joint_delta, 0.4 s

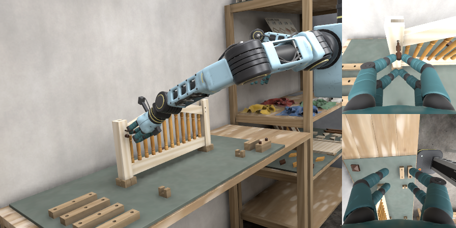R joints 90 42 -77 84 -91 104 41, 531 -224 318, -2 0 -100, -100 0 2, 40, tips 18 -28 131, 19 28 131, -19 28 131, -19 -28 130. L joints 60 89 -81 93 -109 14 -70, 568 523 213, 82 2 -57, 2 -100 0, 8, tips 19 12 131, 19 -12 130, -19 -6 130, -19 5 130. Torso joints 754. Base. Camera -349 1189 485, 73 -66 -18, -68 -72 -8

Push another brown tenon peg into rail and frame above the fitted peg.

R500500500500500500500501t500500500i500500500m500500500r500500500 L504480505471565504427492t500492497i500512495m500511494r500489494 B500500500
